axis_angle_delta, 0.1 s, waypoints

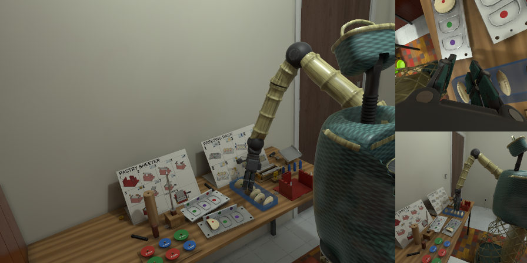R 600 93 143, -13 37 -92, 80 -50 -32, 32. Base. Camera -506 886 1046, 83 -41 -39, -48 -87 -11

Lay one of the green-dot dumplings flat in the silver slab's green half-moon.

position: 0.6 -1.3 -0.5; rotation: -0.28 -0.40 0.87 5.6
base: 0.0 0.0 0.0
